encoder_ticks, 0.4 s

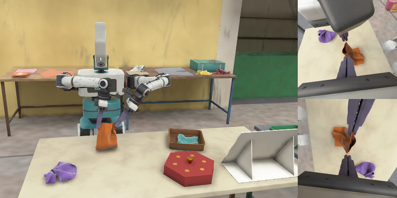R joints 108 4 -96 61 -80 102 -34, 538 -51 975, 4 -19 -98, 100 -1 4, 2. L joints 107 35 -102 81 130 -65 -53, 539 57 977, 3 -59 -81, -100 1 -4, 2. Torso joints 286. Base. Camera 2008 -117 1606, -93 23 -30, 23 97 4
3271,2092,952,2739,1136,3206,1664,2,3262,2450,888,2972,3528,1313,1444,2,286,0,0,2048

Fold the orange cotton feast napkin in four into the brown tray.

3350,2079,899,2782,1210,3236,1701,0,3265,2527,926,3061,3565,1340,1456,4,286,0,0,2048
